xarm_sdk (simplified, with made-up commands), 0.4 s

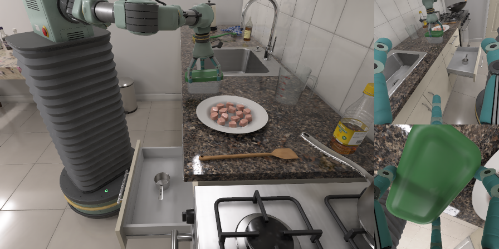R 347 -588 996, 7 -5 -100, -72 -70 -2, 124, tips 0 -73 147, 60 33 147, -60 33 148. L 478 31 1153, -26 -95 -16, -95 21 24, 142, tips 0 82 147, 71 -41 147, -71 -41 147. Camera -366 -1159 1377, 59 56 -58, 69 -73 0
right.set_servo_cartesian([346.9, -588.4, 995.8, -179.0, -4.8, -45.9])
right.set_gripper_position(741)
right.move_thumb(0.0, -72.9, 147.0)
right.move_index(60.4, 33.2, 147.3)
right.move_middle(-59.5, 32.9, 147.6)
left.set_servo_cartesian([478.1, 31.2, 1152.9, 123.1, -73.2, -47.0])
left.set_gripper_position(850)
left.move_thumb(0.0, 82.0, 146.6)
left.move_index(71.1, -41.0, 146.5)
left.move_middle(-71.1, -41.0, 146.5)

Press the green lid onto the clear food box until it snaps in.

right.set_servo_cartesian([347.5, -591.0, 987.9, -172.3, -0.9, -45.8])
right.set_gripper_position(652)
right.move_thumb(0.0, -59.6, 148.8)
right.move_index(48.5, 22.8, 149.2)
right.move_middle(-49.3, 23.3, 148.7)
